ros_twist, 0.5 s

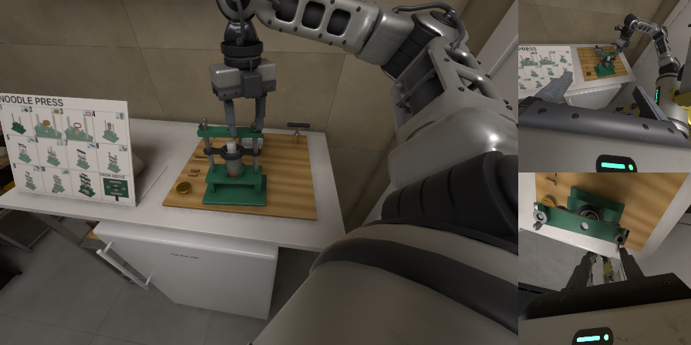R 393 -281 261, 0 0 -100, -28 -96 0, 52. L 356 215 558, 26 -83 -49, -96 -29 0, 110. Base. Head -42 43. Camera 101 -56 466, 54 -49 -68, -67 -74 0

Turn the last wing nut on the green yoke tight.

right_twist: {linear: {x: 0.089, y: -0.024, z: -0.001}, angular: {x: 0.00, y: 0.01, z: 0.03}}
right_gripper: {position: 0.052}
left_twist: {linear: {x: 0.000, y: 0.000, z: 0.000}, angular: {x: 0.00, y: 0.00, z: 0.00}}
left_gripper: {position: 0.110}
cmd_vel: {linear: {x: 0.000, y: 0.000}, angular: {z: 0.000}}
head: {pan: 0.00, tilt: 0.00}
